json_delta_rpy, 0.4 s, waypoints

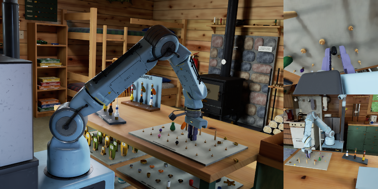R 567 -130 28, -1 0 -100, -27 -96 0, 21. Base. Camera -426 -871 432, 67 72 -19, 74 -67 6

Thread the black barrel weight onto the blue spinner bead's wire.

{"arm": {"position": {"x": -0.4, "y": -1.0, "z": 0.2}, "grip": 0.17}, "base": {"forward": 0.0, "left": 0.2, "turn_left": 0.0}}
